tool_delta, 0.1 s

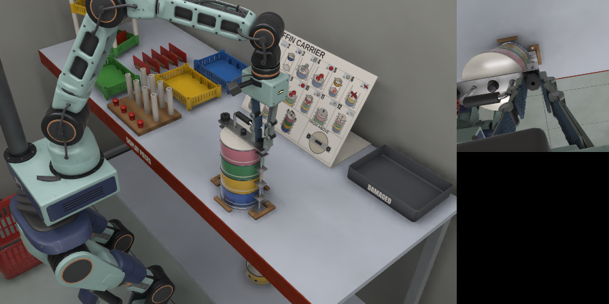R 82 762 1001, 1 100 0, 69 0 -73, 24. Base. Camera 1011, 0 63 78, 100 0 0

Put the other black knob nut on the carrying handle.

R505501504500500500476 B500500500
